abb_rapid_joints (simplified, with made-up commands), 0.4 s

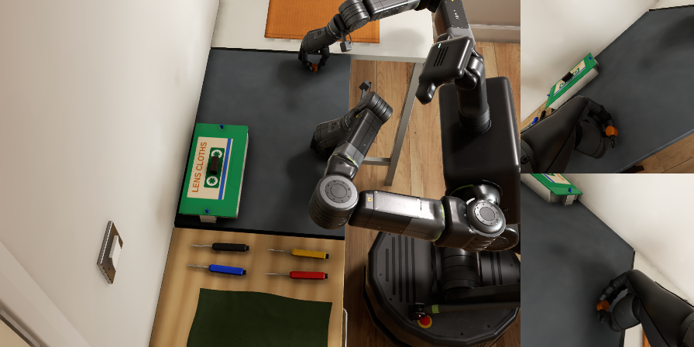R joints 83 88 -57 122 72 -68 37, 491 -382 19, -1 0 -100, 100 1 -1, 13, tips 14 31 124, 24 58 126, 7 59 125, -10 40 61, -21 39 55. L joints 119 5 -92 116 66 -98 111, 434 -74 18, -1 0 -100, -100 -1 1, 12, tips 15 -32 124, 24 -61 125, 6 -58 125, -10 -40 61, -21 -40 55. Torso joints 102. Base. Camera 463 919 1399, 9 -54 -84, -99 -11 -4
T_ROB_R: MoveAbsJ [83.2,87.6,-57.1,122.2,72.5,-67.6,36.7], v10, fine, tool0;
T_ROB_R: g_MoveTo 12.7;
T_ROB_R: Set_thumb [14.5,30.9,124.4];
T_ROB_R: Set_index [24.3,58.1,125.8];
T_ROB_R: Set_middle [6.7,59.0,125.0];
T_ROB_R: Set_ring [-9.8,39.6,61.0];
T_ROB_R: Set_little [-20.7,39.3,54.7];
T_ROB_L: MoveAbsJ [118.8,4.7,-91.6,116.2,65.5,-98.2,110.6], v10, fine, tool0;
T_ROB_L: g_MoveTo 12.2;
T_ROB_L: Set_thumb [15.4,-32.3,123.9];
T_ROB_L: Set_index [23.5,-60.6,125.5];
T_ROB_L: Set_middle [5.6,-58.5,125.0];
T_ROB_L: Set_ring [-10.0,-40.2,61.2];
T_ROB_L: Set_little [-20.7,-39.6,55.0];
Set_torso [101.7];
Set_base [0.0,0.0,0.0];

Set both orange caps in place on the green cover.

T_ROB_R: MoveAbsJ [83.8,86.8,-56.5,121.9,72.7,-68.9,36.7], v20, fine, tool0;
T_ROB_R: g_MoveTo 0.0;
T_ROB_R: Set_thumb [15.5,40.4,121.4];
T_ROB_R: Set_index [23.1,52.8,124.0];
T_ROB_R: Set_middle [6.5,55.9,123.8];
T_ROB_R: Set_ring [-9.8,40.7,57.5];
T_ROB_R: Set_little [-20.7,39.3,52.8];
T_ROB_L: MoveAbsJ [119.2,5.2,-91.1,116.2,66.0,-98.3,110.0], v10, fine, tool0;
T_ROB_L: g_MoveTo 0.0;
T_ROB_L: Set_thumb [16.3,-42.6,121.1];
T_ROB_L: Set_index [22.5,-54.0,123.5];
T_ROB_L: Set_middle [5.5,-54.2,122.8];
T_ROB_L: Set_ring [-10.0,-40.6,57.7];
T_ROB_L: Set_little [-21.0,-40.1,52.7];
Set_base [0.0,-0.1,0.0];
